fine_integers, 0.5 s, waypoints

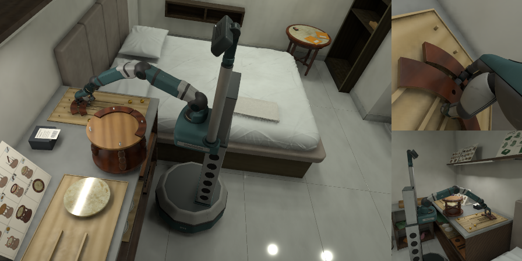R 808 -50 809, 2 -15 -99, 99 13 0, 28, tips 15 17 124, 15 77 125, 6 44 75. Base. Camera -72 1194 2048, 7 -70 -71, -97 -20 11
80846,-5026,80932,19944,22700,-1587,2842,1504,1668,12441,1527,7664,12532,618,4357,7461,0,0,0

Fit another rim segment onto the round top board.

80858,-5022,80866,19955,22668,-1623,2049,1504,2168,12441,1527,7162,12532,619,4358,7472,-2,1,2
